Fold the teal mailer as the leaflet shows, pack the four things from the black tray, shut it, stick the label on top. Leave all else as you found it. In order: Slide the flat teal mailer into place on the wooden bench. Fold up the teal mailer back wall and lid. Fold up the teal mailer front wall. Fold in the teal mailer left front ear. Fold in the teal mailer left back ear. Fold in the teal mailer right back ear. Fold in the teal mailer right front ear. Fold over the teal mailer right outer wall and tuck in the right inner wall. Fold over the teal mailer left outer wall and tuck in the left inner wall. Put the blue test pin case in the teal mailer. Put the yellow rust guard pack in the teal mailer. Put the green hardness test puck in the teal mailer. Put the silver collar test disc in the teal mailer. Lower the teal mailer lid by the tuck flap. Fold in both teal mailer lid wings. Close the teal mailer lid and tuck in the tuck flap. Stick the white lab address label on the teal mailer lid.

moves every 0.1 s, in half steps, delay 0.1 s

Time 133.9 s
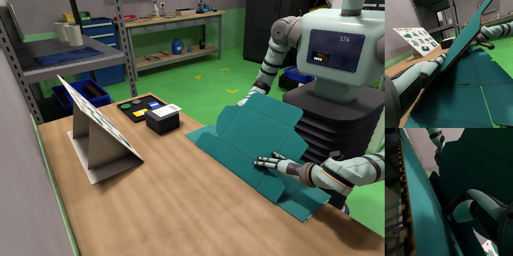C531 R538638438464568436507434425000t510540602i518540605m502542607e586621547 L567633395507584554589520458026t549413562i522379581m504371586e650605387

L512528501471510507500i500501501
L510526503476510504500t497500502i500502502
L506520503t498501503m500503504
Lm500504505
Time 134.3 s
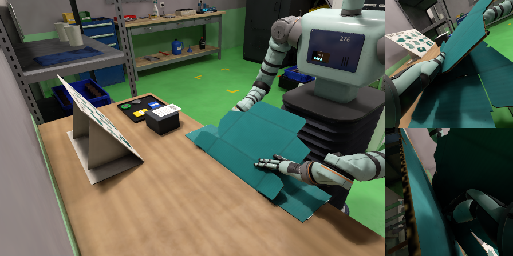C531 R538638438463567436507434426000t510540602i518540605m502542607e585621547 L568636394503592540585519451027t548411558i522375576m503368581e653607388

Lt498502505i501504505
Li501505506m501505506
Lt497502506i501506506m501505506
Lt497502507i502506506m501506507
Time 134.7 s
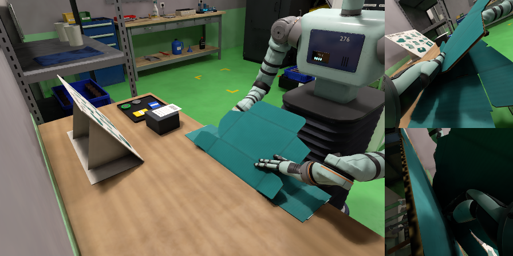C531 R538638438463567436508433426000t510540602i518540605m502542607e585621547 L568637394503591540585519451027t548411558i522376576m503368582e653607389

Li502506506m501507508
L502506504501500492500t496503507i502506506
L498494502515496487500t498503507i502507506m501507507
L490480499525494486500t496503507i502505504m502506507
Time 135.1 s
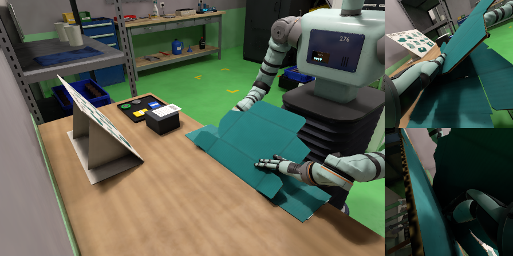C531 R538638438463567436507433426000t510540602i518540605m502542607e585621547 L568636395504589545586520453026t547413563i522378580m503371585e653607389

L481470494529492489500
L475466486530492495500i500504502m501503503
L464466477530494499500i499500500m499498497
Ri499495498 L458478458522494504500t500500499i499498499m499496495
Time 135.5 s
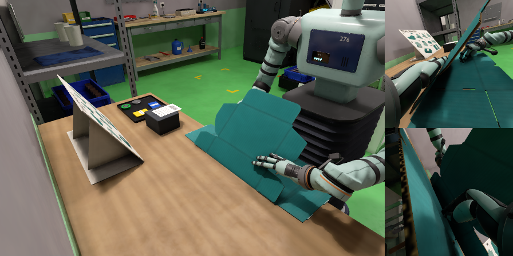C531 R538638438463568436507434425000t510540602i518540605m502542607e586621547 L563629393505576564590525463022t544415568i524384584m505376591e647604386

L458492436513492507500t501500499m499495495
L487496421499492510500t502499498
L528492411487494511500t500499498i500499499
L562490412481494512500t502499497
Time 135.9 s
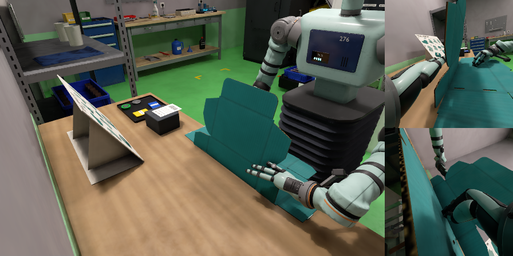C531 R538638438464568436507434425000t510540602i518541605m502543607e586621547 L558627378498572569589533469026t545414566i523381582m504371586e635594383

L583488416479494510500t502499497i500499499
L595490445473492513500
L604494490465492515500
L609496528459492516500i500499500
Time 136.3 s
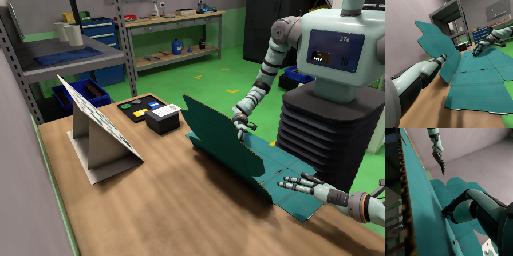C531 R538638438464568436507434425000t510540602i518540605m502542607e586621547 L577626363486583554588535468025t546413563i523380581m504371586e652596377

L617496551455490518500
L593496548465492515500e621540565
L542496524485496507500
Li500499499
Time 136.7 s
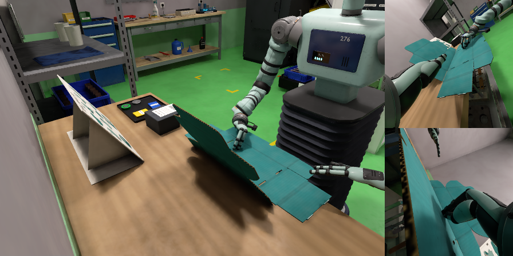C531 R538638438463568436507434425000t510540602i518540605m502542607e585621547 L598625370473593526586535464026t547413563i523379581m504371586e685608388

hold
hold
hold
hold
Lt509506503i499504505m500502502
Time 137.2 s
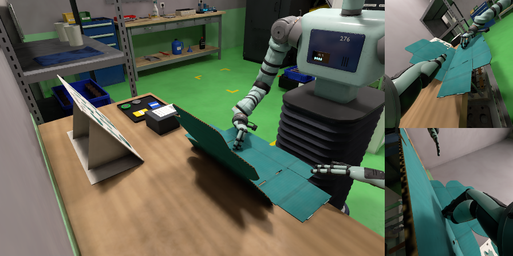C531 R538638438463568436507434425000t510540602i518540605m502542607e586621547 L598625371473593526586535464026t547413563i523378580m504371586e686608390

Lt519526516i497511511m500508508
Lt513551531i496524519m500521515
Lt485571538i496524517m500532516
Lt451574527m500526510
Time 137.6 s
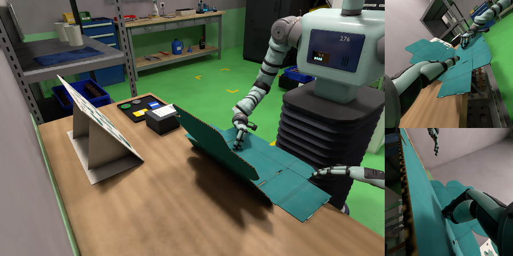C531 R538638438463568436507434425000t510540602i518540605m502542607e586621547 L598625371473593526586535464043t564446584i520395595m504385598e686608390

Lt453552512m500518505
Li500506503m500509502
Lt489512497i500505502
Rt503501499i500496498 Lt495505498
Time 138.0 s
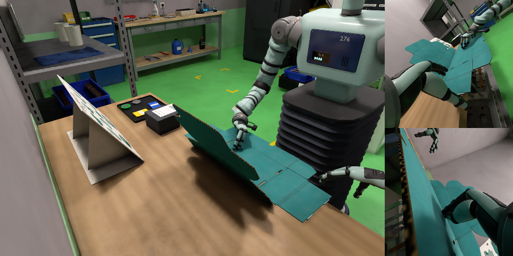C531 R538638438463568436507434425000t510540602i518540605m502542607e586621547 L598625371473593526586535464081t516507604i518408603m504409605e686608390

R502504496504496498500t503501500m501495497 L497498508498498500500t497497501i500508502m500503500
R513478491519490490500t503495502i500503501m500502499 L487494551488488505500t498490501i500512501m500508500
R519454484537484483500t503482503i500517502m500517501e507512441 L477486599477476510500t499485501i500515501m500511500e520548587
R504454478545482482500t503475502i500527502m500521500 L475478619473470513500t500488500i500512500m500511500e511556616
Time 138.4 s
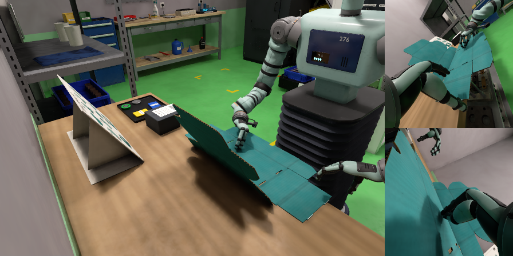C531 R540635436471576442508441420000t510537603i518540605m502543606e587622544 L596625378470593519588535467073t513503605i518420605m504416605e688611394

R489468467545476484500t502476501i500524500m501522500 L473478621473468515500t500490500i500506500m500512500e496552633
R474482456543472486500i499516499m501512498 L473482617475472514500t500496500i500505500m500511500e489540642
R467492449541470488500m501507499 L476486609481480516500t500495500i500504500m500505500e505518614
R467494447541468488500 L485502596498500520500t500499500i500501500m499500500e542494540
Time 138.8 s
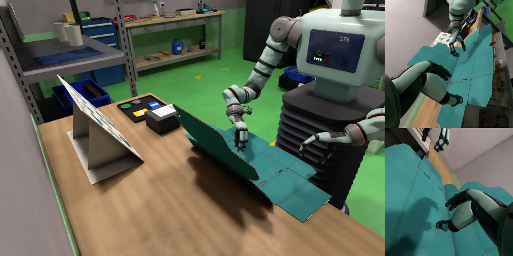C531 R538631428489594466520469407042t513512605i518567606m503566606e569618529 L589621403458590493590540481050t513492605i518430605m504430606e688622422

R471494446539468488500 L498524587516524525500t501491499i500505500m500502499e561482490
R478498456531474491500 L507540578526538526500t500499500i500501500m500502500e555478463
R485506469522482496500 L508546568530542525500t500494500i500505500m500504500e539478444
R493516485512490499500 L500552548526534518500t500503500i500499500m500501500e515484450
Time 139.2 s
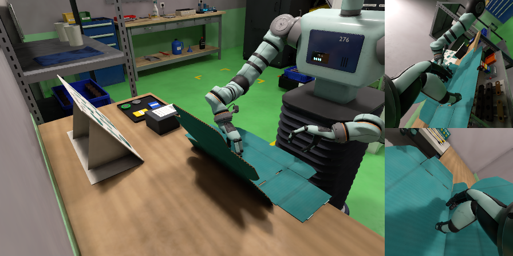C531 R532631418501600492539492408046t513510605i517568606m503568606e550603509 L588626423443581512576558471043t513487604i518433605m504431605e698620426

R498522498 L493556529515522511500t500502500e493496471
R500526504 L483554514507512505500e479506488
R500526504 L474544504e470512497
R500514502 L465524495500500500500e461510494
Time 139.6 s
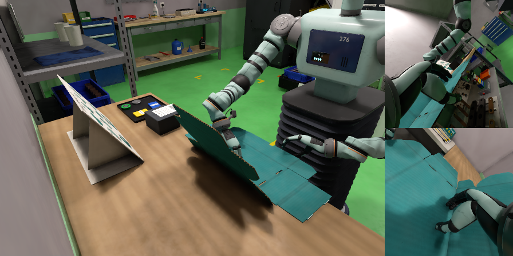C531 R531637417502600495542495409046t513510605i517568606m503568606e550600504 L585638430440574529567567468044t513489605i518432605m504432605e698618420

R502512502t500501500 L463510491
L475502494
L492500497
L498498498500500500500
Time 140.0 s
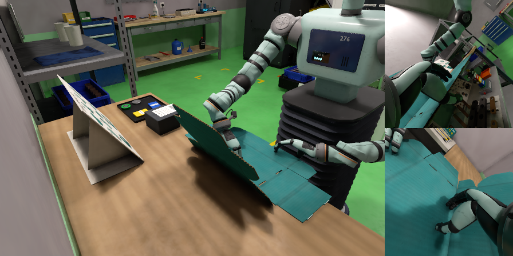C531 R531637417501600496542496409047t512509604i517568606m503568606e550600504 L579640429440574529567567468046t514490605i518432605m504432605e691620418

Lt498499500
Rt501503501
L496492500
R500514504 L485460509t497498500
R500518504t501503500 L473428517
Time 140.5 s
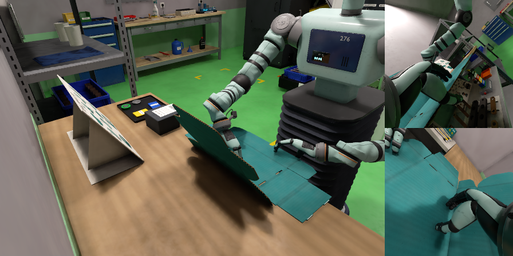C531 R531637417501600496542496409046t512509605i517568606m503568606e550600503 L578639429440574529567567468047t514491605i518432605m504432605e691620418

R498522504 L458418506498500496500e454506480
R498524504t503503500 L445422491497500492500t497496500e431506472
L433444476493502485500t497493500e414498458
Rt504503501 L426466465488502477500
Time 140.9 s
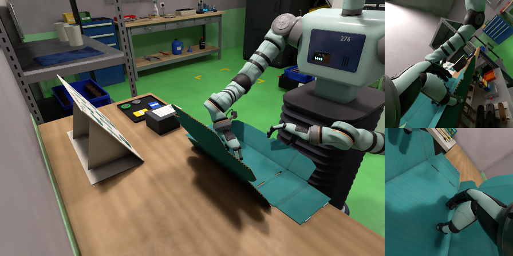C531 R531637417500600496542497409045t511510604i517568606m503568606e550600503 L569623429443577528570564467049t513493605i518432605m504432605e682621414

L430486462487500473500t497492499
Rt504502501 L438502464485498471500
Rt504502501 L451514470485498473500t496492499
Rt505502501 L460518476488500477500t495492499
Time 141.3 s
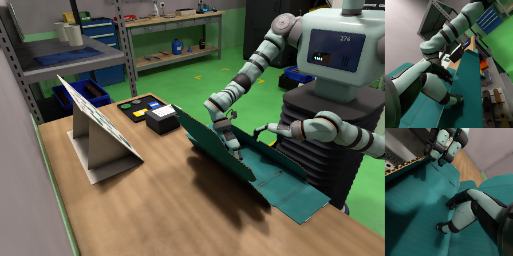C531 R531637417500600497542497409045t511511604i517568606m503568606e550600503 L556622422460590520581544461046t515491604i518432605m504432605e662617403

L468520481490500481500
L477520486493500487500e470492497
Rt505502501 L487514489t494495500
L491510493498500498500
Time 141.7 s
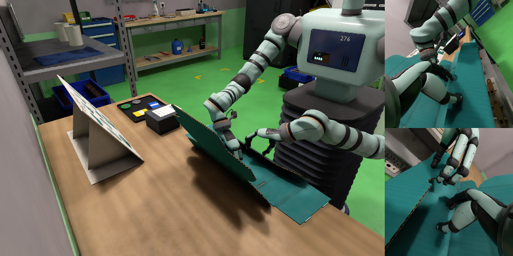C531 R531637417500600497542497409045t511511604i517568606m503568606e550600503 L551626419472595514585532459044t516488604i518432605m504432605e652613399

Lt491496500
Rt507502501 Lt490496500
Rt507501501
Rt508501501 L498506498t493495500i500503500m500503500
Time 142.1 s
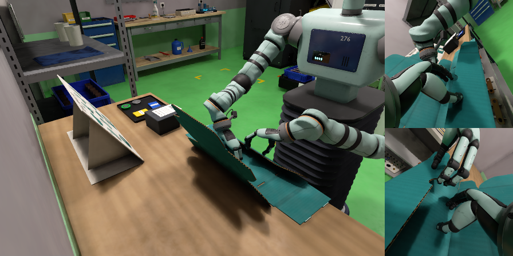C531 R531637417500600497542497409045t511511604i517568606m503568606e550600503 L551626419473595514586531459044t516488605i518432605m504432605e651613399

R500526502 L523482510500502504500t496496500m500501500
Rt508501501 L550456521501506506500t498486498i499509499m500505500
R500528504 L574456523496506502500t501475493i499517497m500509498
R503530506 L592472514488504497500t501474492i499517496m500510498e565504486
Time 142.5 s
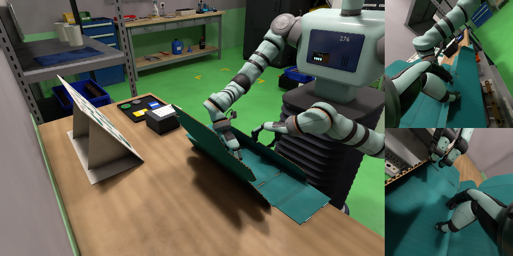C531 R531637417500600497542497409045t513510605i517568606m503568606e549600503 L559620422471595514584532457030t514480604i517439605m504436605e656614398

L603486486477502494500t499511502i500495501m500499501e580496478
L611498460473504494500e600484469
L608516448478506496500t499520504e614478475
L597536443484508498500m500498500e620476491
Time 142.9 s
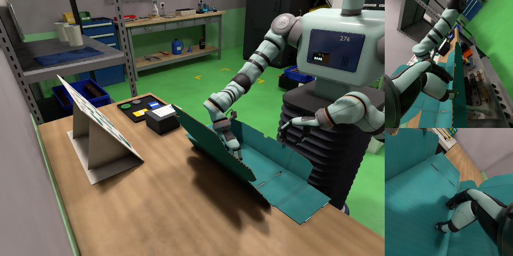C531 R531637417500600497542498409045t513510605i517568606m503568606e549599503 L582618417473596499584523451030t513481605i517439605m504437605e674613393

L577554439488508501500e609476508
Rt507502500 L554566435490508503500e586482518
L516562438489508507500e541494514
L481548446489508509500
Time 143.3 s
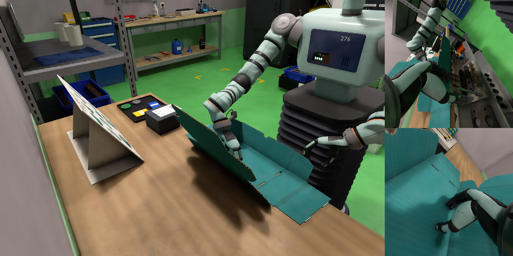C531 R531637417500600497542498409046t512510604i517568606m503568606e550599503 L597631403470595492580520444036t513485604i517437605m504436605e697608395

L455518448497510508500
L439490453509514509500
Rm500500499 L429478470515516507500
Rt508503501 L425476489516516502500e417496468
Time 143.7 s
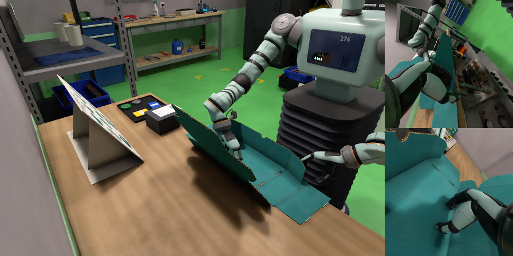C531 R531637417500600497542498409046t512510604i517568606m504568606e550600503 L587634393463593497573527437036t513485604i517437605m504437605e691607390

L429480511517518492500
L434486528514522483500
L448492541510522475500m499499500
Rt508504502 L462496548508520473500
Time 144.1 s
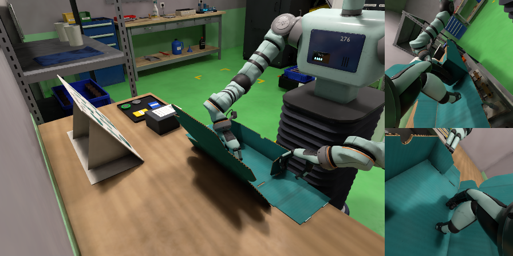C531 R531637417500600497542498409046t513510604i517568606m504568605e549600503 L572630396471595513564529429036t513485604i517437605m504437605e672604382

L475502553505520471500
L485504554503518472500i501499500
L493502535502510482500i501498500m501500500
hold
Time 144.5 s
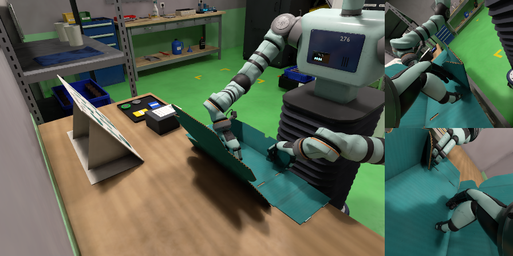C531 R531637417500600497542498409045t513510605i517568606m504568605e549599503 L568631408494598519559519421036t513485604i518438605m503436605e656599379

Rt507503500
Li500498500
R503530506
L499498494500498500500
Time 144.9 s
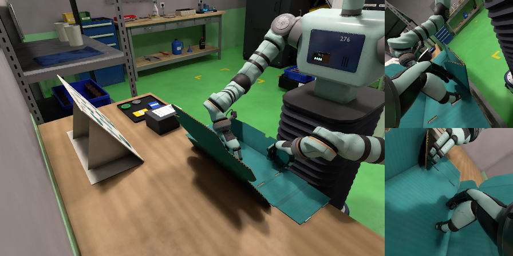C531 R531637417500600498542498409045t513510605i517568606m504568605e549600503 L569631408495598519559519421036t513485604i518436605m504436605e654599379

R503528506 L514492459496490504500
L526486417493478509500
R505526506t506503500 L520492390495470509500
R505524506 L505500377496466504500i500501500e527492489
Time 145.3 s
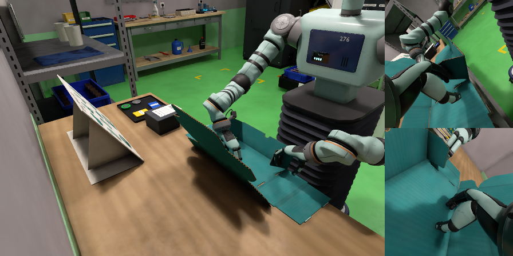C531 R531637417500600497542498409045t513511605i517568606m504568605e549600503 L572629395488598515567519428037t513485604i518435605m504436605e661598376

L483498377498466500500e495488490
L463494383502470496500
L448498394509478493500
L435506410515484491500
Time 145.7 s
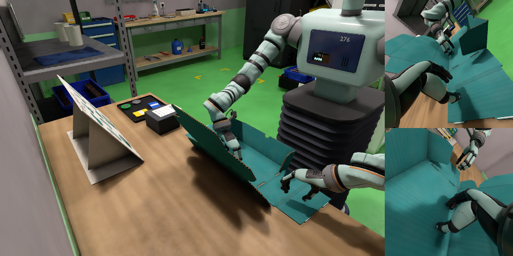C531 R531637417500600497542497409045t513511604i517568606m504568605e549600503 L567629368486598514582520446036t513485604i518436605m504436605e661594373

Rt507503501 L422516439513488491500
L419520475507490493500
L446518519505492493500
L479510552504498496500
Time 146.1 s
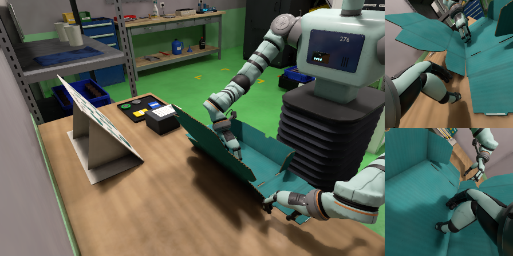C531 R531637417500600497542497409045t513510604i517568606m504568605e549600503 L552633358490597524587520455036t513485604i518436605m504436605e635584376

L516492559498504500500
L540476561492508503500
L535470571490510505500
Rt506503501 L518472581491510507500
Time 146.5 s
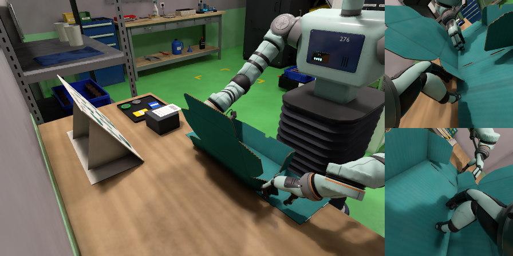C531 R531637417500600497542497409045t513510605i517568606m504568605e549600503 L556631371491597521586519452036t513485604i518437605m504436605e644591375

L491482581489510507500
L467494577489510509500
L446510565489510509500
L438518546489508507500
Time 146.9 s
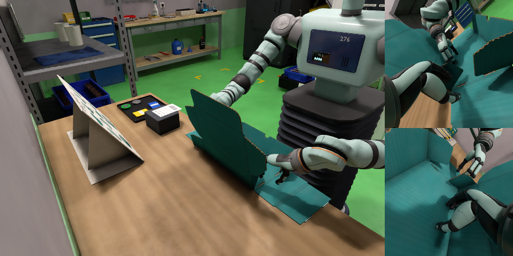C531 R531637417500600497542497409045t512511605i517568606m504568605e549600503 L553628388485598513581519444036t513485604i518437605m504437605e649595377

Rt507503500 L458512526494506505500
Lm499499500
hold
hold
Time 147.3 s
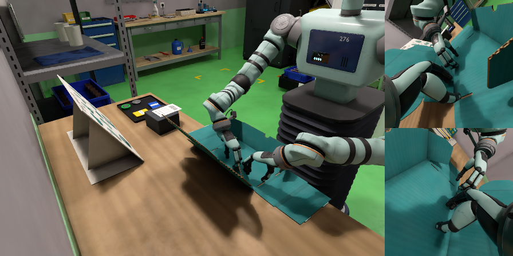C531 R531637417500600497542497409045t513511604i517568606m504568605e549600503 L546630392483598510578519441036t513485604i518437605m503437605e642596381

Lm500499500
hold
L498500498
Lm500499501
Rt506502501
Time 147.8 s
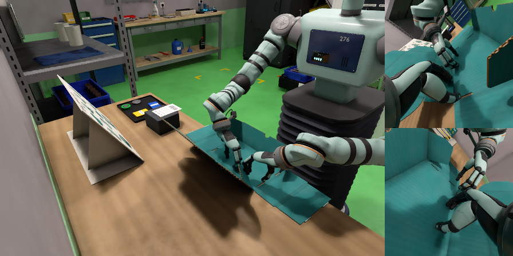C531 R531637417500600497542497409045t513511604i517568606m504568605e549600503 L546630392483598510578519441036t513485604i518437605m503436605e642596381

hold
hold
R491496535493504495500t502505500i500495499m500496500 L504500518498502496500t500499500i500501500m500502500
R476472567491508495500t501508499m500498500 L508500537495504492500t500491499i500505499m500504499
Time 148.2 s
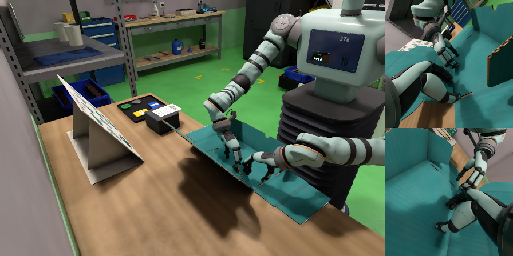C531 R531637417500600497542497409045t513511604i517568606m504568605e549600503 L546630392483598510578519441037t513485604i518437605m503436606e642596381

R462460590486512495500t499519496i500487498m500493499 L508498547495506490500t501480496i500513498m500507498
R452464609485516493500t501529491i500481496m500489498 L511498549495506488500t503470490i499520495m500511497
R446474613487516493500t499495501i500502501m500499501 L504502546495504488500t503475490i499517495m500510497
R440484608489514495500e503502580 L498508540493504489500t499514504i500492502m500496502
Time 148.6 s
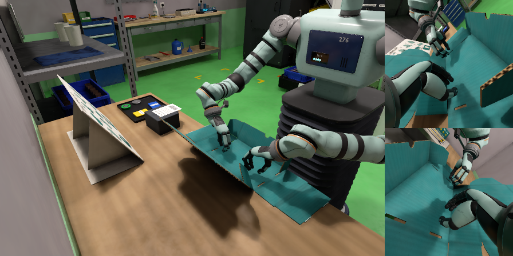C531 R522631435503599489534489406016t514530601i517555604m504561604e547603522 L547631401490599506577512437009t514467601i517449603m503444604e641596381

R431492601492512497500e502496564 L493514533493502489500
R426498587495512494500t499492501e492486545 L490520525493500491500m500493502
R417502556499510490500e474474504 L494528517495500494500
R414506522501508484500 L499530508
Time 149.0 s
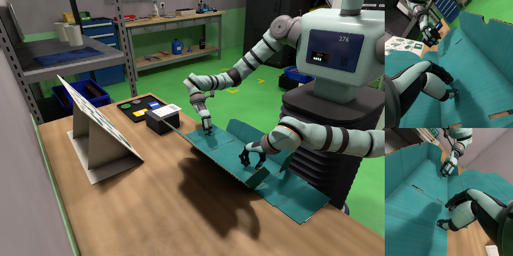C531 R507629456505598482524482405035t513516604i517563606m503564606e546602537 L546634408499600501577502436024t513478604i517442605m503441605e636595384

R413510490504508482500 L504518500t500501500
R420516463506508481500 L506518497500500498500
R450522442505508486500 Lt501499500
R486524437503508494500
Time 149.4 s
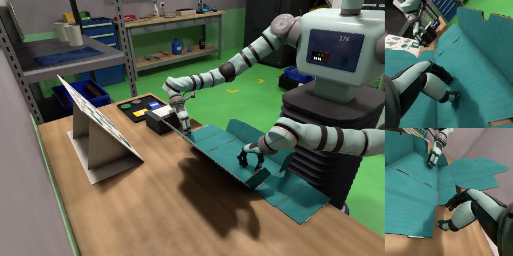C531 R489631456519597483515480403036t513515604i517564606m504564606e536590522 L545636409500600500577500436029t512482604i517441605m503440605e634595385

R526512457502504498500 Lt501498500i500499501
R557494483502498498500i501503500
R567476506500494504500 Lm500499501
R568466516499492510500i501501500 Lt501497500i501498501
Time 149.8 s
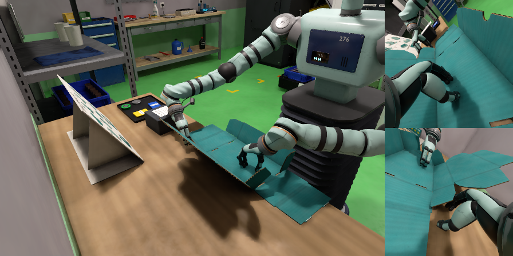C531 R493634447523596484512481403036t513515604i517563605m504564606e537591516 L545636409500600500576500436029t512482604i517441605m503441605e634595385

R572466501497492512500 Lt502497500
R572470479497490512500
R565482460497490512500 Lt502496500
R553496443497490510500 Li501497501
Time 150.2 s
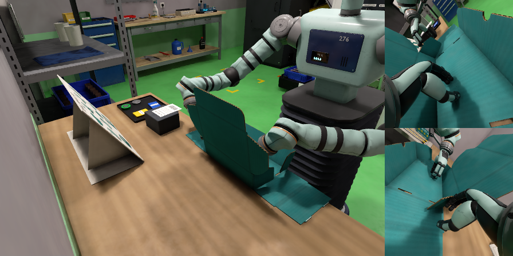C531 R508627448515598484520481404036t513515604i518563605m504564606e543600528 L545636409500600500577500436029t512482604i518441605m504441605e634595385

R538510432497490512500 Lm500499501
R520518432495492513500m500501500 Lt502496500
R508512457
R503502486 Lt502496500
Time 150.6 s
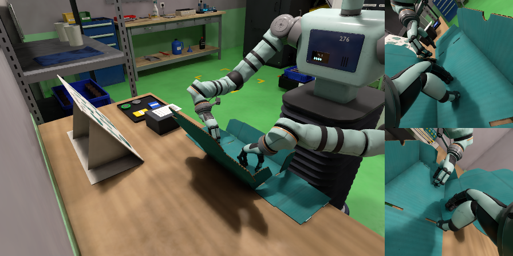C531 R516629434507598482528481406036t513515604i518564605m503563605e546602520 L545636409500600500577501436029t512482605i518441605m504440605e634595385

R500500498500500502500m500502500 Li500497500
hold
R500498500
R503498510 L504520500
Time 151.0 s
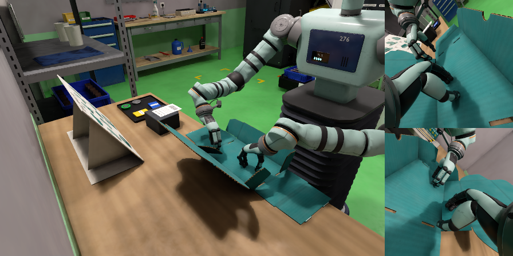C531 R516630432506598482529481406036t513515604i518564605m503563605e546602519 L545636409500600500577500436029t512481605i518440605m504440605e634595385

R513502557497502508500e521526556
R524504606496504516500e542542607 L504522500
R520500627497504512500 L504524500t502496499
R508496632498504504500 L504526500
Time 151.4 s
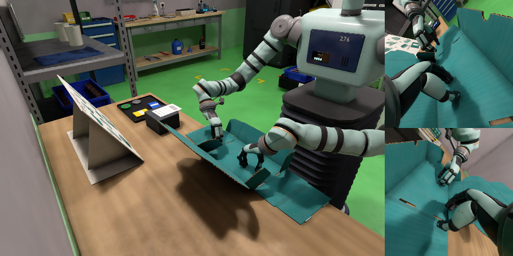C531 R519630444498598480528481406036t513515604i518564605m503564605e551607532 L545636409500600500576500436029t513481605i518440605m504440605e634595385

R504494628500504502500m500499500
R509496622500504502500e546492602 Lt502495500
R532502605499506508500e573504592 Lt502497500i500498500
R556510585498508516500 Lt501494499i500502500m500501500
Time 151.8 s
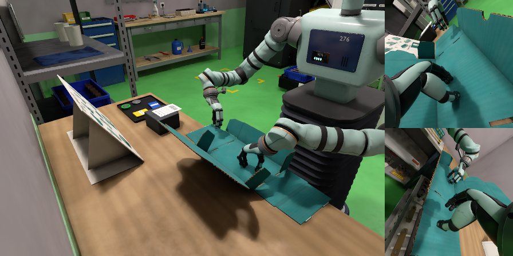C531 R521629472494597478526481405036t513515604i518564605m503564605e560607557 L545636409500600500576500436029t512482604i518441605m504440605e634595385

R574520559496506520500 Lt501490498i500505499m500503499
R577526533494504521500 Lt501486497i500507499m500504499
R557524489496498516500e580528493 Lt502484497i500509499m500504499
R527516449497492512500 Li500509498
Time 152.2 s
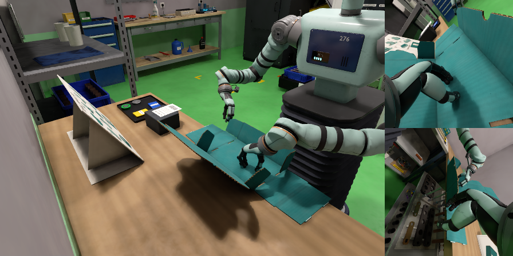C531 R536633487478594475524480405036t513515604i518564605m503564605e584611571 L545636409500600500577500436028t512482604i518441605m504443604e634595386

R486500439494488503500 Lt501493499i500507499
R456484442489486495500 Lt499512503i500497502m500496502
R454474438487484489500e423498453 Lt499513503i501495502m500494502
R464470433489482485500m500501500e423494445 Lt499514503i501494503m500493503
